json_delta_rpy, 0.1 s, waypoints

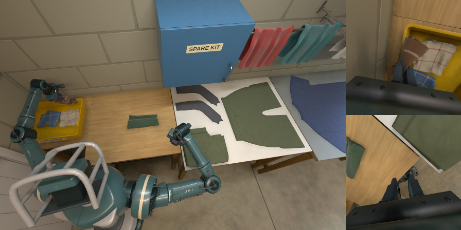R 365 -306 159, 2 17 -99, -37 -91 -16, 33. L 576 535 156, 24 7 -97, -93 -27 -25, 7. Base. Camera 42 -324 1080, 49 5 -87, 14 -99 2

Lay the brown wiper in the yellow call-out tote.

{"right": {"position": {"x": 0.2, "y": 0.5, "z": -0.8}, "rotation": {"roll": 0.3, "pitch": -0.2, "yaw": 0.3}}, "left": {"position": {"x": -3.1, "y": -1.0, "z": -26.1}, "rotation": {"roll": -0.4, "pitch": 0.1, "yaw": 0.0}, "grip": 0.06}, "base": {"forward": 0.1, "left": 0.1, "turn_left": 0.0}}
